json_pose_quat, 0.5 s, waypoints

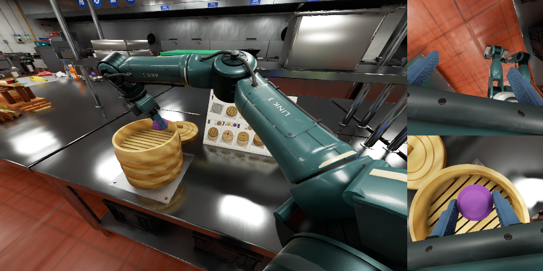R 574 -149 1034, 6 -41 -91, -99 -17 1, 54. L 372 403 1208, 0 0 -100, 0 -100 0, 110. Base. Head -32 34. Camera 105 -47 1283, 70 -44 -56, -53 -85 0
{"right": {"position": [0.574, -0.149, 1.034], "rotation": [0.139, 0.748, -0.630, 0.157], "gripper": 0.054}, "left": {"position": [0.372, 0.403, 1.208], "rotation": [0.001, -1.000, 0.000, 0.000], "gripper": 0.110}, "base": [0.000, 0.000, 0.000], "head": [-0.558, 0.594]}

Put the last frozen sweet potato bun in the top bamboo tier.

{"right": {"position": [0.594, -0.097, 1.027], "rotation": [0.133, 0.755, -0.621, 0.162], "gripper": 0.044}, "left": {"position": [0.372, 0.402, 1.208], "rotation": [0.000, -1.000, 0.000, 0.000]}}
